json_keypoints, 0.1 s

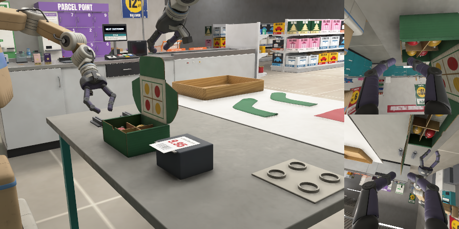R 542 -79 320, 12 76 -64, -98 1 -17, 25, tips 0 -21 146, 0 21 146. L 402 77 122, 0 -71 -71, 100 -1 0, 26, tips 0 21 146, 0 -21 147. Base. Camera 27 -927 358, 53 81 -24, 83 -55 -3
{"right": {"points": [528.0, -170.8, 396.2, 564.6, -79.4, 323.9, 520.0, -79.1, 316.0], "thumb": [0.0, -21.1, 146.2], "index": [0.0, 20.8, 146.5]}, "left": {"points": [402.6, 161.5, 207.0, 424.9, 76.6, 122.0, 379.2, 76.9, 122.0], "thumb": [0.0, 21.4, 145.9], "index": [0.0, -20.9, 146.6]}, "base": [0.0, 0.0, 0.000]}

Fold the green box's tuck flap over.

{"right": {"points": [528.2, -167.8, 394.4, 564.9, -76.5, 322.1, 520.0, -76.1, 314.2], "thumb": [0.0, -21.3, 146.2], "index": [0.0, 20.7, 146.7]}, "left": {"points": [402.6, 158.4, 203.7, 425.0, 73.5, 118.7, 379.2, 73.8, 118.7], "thumb": [0.0, 21.5, 145.9], "index": [0.0, -21.0, 146.6]}, "base": [-0.1, 0.0, 0.000]}
